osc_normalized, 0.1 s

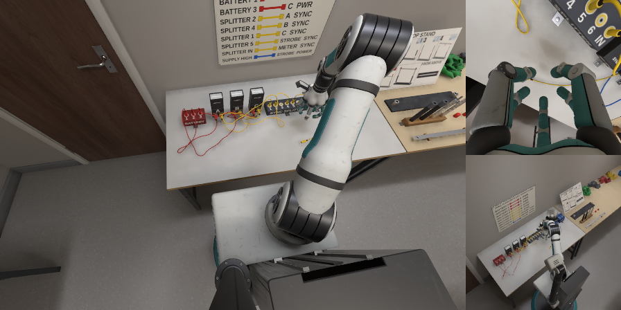R 549 -297 898, -5 -1 -100, -27 -96 2, 52, tips 0 -34 146, 32 -10 147, 20 28 147, -20 28 147, -33 -11 147. Base. Camera 4 175 1659, 44 -7 -90, -17 -99 0

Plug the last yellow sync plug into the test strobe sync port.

[-0.134, -0.021, -0.060, 0.037, -0.048, 0.016, 0.34, 0.000, 0.000, 0.000, 0.000, 0.000, 0.000, 0.000, 0.000, 0.000, 0.000, 0.000, 0.000, 0.000, 0.000, 0.000, 0.000, 0.000, 0.000]
